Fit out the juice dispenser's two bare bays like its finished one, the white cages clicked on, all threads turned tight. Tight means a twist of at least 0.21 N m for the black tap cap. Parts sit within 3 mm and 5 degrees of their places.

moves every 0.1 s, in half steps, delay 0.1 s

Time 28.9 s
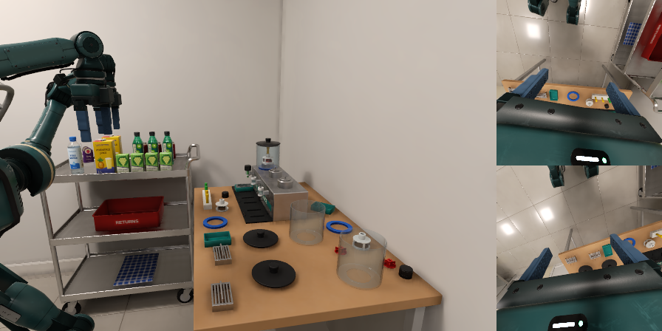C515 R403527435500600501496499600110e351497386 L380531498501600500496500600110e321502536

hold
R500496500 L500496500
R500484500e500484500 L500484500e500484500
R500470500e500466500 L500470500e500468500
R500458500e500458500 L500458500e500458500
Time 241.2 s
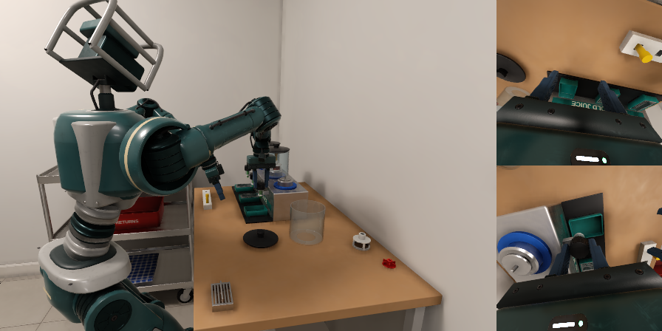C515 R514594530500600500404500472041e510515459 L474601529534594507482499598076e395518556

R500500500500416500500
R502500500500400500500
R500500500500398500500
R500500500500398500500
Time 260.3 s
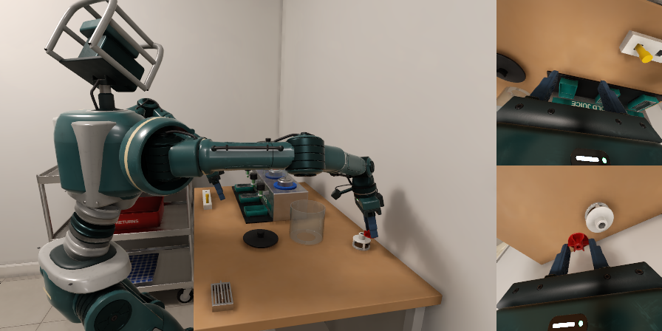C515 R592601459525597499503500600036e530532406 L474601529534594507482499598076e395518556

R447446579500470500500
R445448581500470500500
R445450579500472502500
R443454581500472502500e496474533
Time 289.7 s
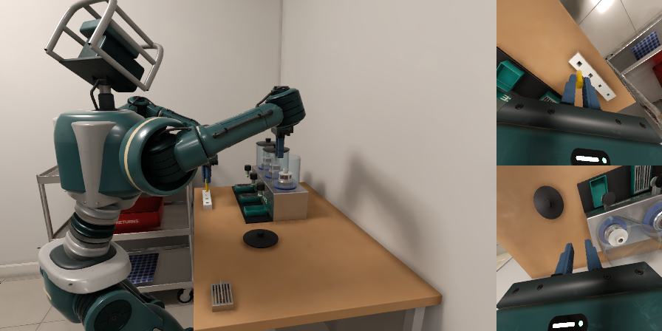C515 R529557506500600500492500600022e522509432 L455594552500600500430500571014e384516559

hold
hold
hold
B500500497
B500502489
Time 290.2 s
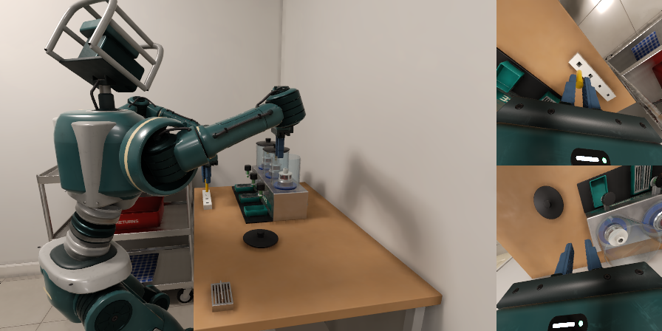C515 R529557506500600500492500600022e522509432 L455594552500600500430500571014e385516559

B501503477
B501505465
B501506454
R500500498 B501507445
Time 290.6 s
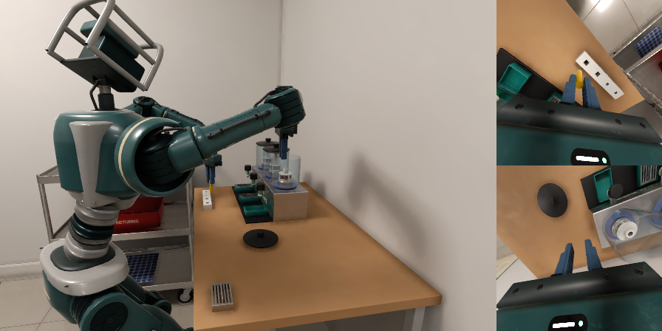C515 R533557497500600500500500600022e519509421 L463594548500600500436500577014e396516562

B502508437
B502509431
B502510427
B502510425
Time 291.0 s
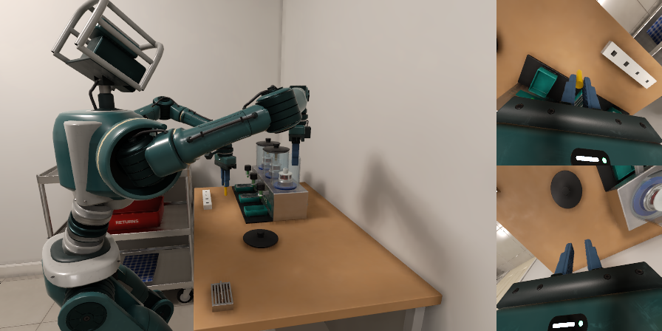C515 R540557472500600500520500598022e511509400 L482594537500600500453500588014e419516564

B502510425
B502510427
B502509431
L500500500 B502508437
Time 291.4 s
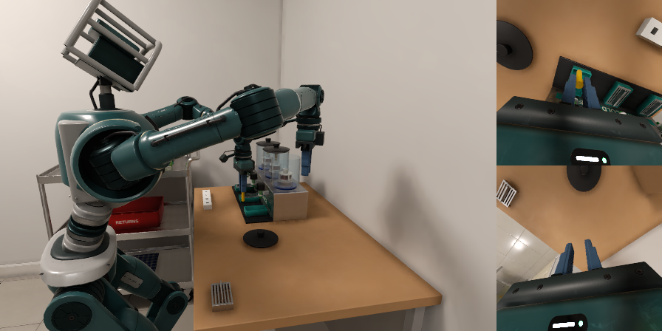C515 R541557443500600500542499591022e497509380 L499594519500600500474500597014e444516560

B501507444
B501506453
B501505464
B501503476
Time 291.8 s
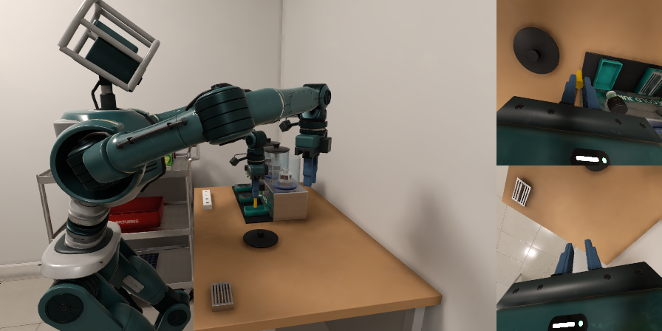C515 R538557423500600500556499583022e485509369 L509594505500600500490500600014e460516555

B500501488
hold
hold
hold
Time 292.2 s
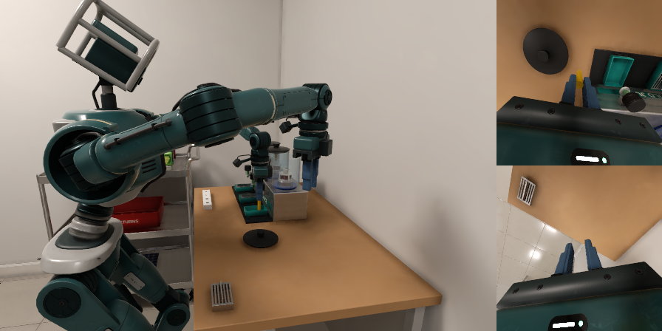C515 R537557419500600500559500581022e483509367 L511594502500600500493500600014e462516553

hold
hold
L502480504
L507458509
